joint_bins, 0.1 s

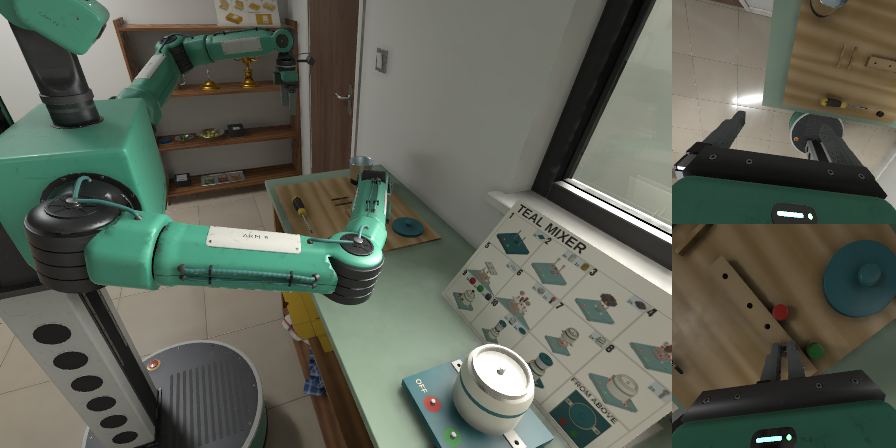R joints 78 17 -88 77 79 -68 1, 688 24 38, 16 27 -95, 86 -50 0, 10. L joints 134 64 -121 95 108 -98 26, 553 459 313, 0 0 -100, 0 -100 0, 110. Torso joints 603. Base. Camera 275 -729 647, 30 76 -57, 94 -35 3

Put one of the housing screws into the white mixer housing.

129 128 129 129 129 127 128 20 128 128 128 128 128 128 128 255 128 128 128 128
